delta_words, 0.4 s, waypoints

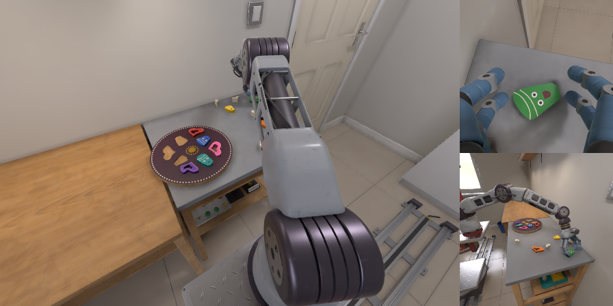R 156 477 935, 42 82 40, 69 0 -72, 78, tips 18 -47 147, 18 47 146, -18 47 147, -18 -47 147. Camera 517, 0 72 70, 100 0 0

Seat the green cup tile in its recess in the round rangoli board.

R down 9 tipaway 0 open 1t500500500i500500500m500500500r500500500
